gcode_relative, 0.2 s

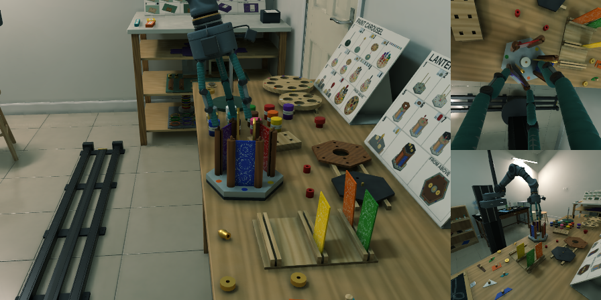R 677 156 989, 24 -19 -95, 74 -60 30, 72. Base. Camera 564 -799 1360, 9 90 -43, 99 -10 0

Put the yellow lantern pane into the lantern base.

G91 G1 X0.3 Y-3.2 Z18.1 A0.0 B-0.2 C1.0 S71.6
